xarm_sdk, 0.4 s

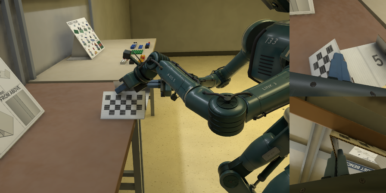R 565 -159 43, 100 -1 0, 1 82 -57, 2. L 640 50 91, 73 -39 -57, -47 -88 0, 0. Base. Camera 456 958 414, 9 -93 -36, -100 -8 -4
right.set_servo_cartesian([565.1, -159.2, 43.5, -89.9, 55.1, -90.3])
right.set_gripper_position(16)
left.set_servo_cartesian([640.1, 49.7, 91.2, -179.6, -55.2, -28.5])
left.set_gripper_position(0)
base.move(0.0, 0.0, 0.0)

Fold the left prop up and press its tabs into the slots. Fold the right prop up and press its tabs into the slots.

right.set_servo_cartesian([564.7, -133.3, 64.6, -90.4, 22.8, -89.8])
right.set_gripper_position(0)
left.set_servo_cartesian([640.3, 50.1, 88.8, -179.5, -55.2, -28.4])
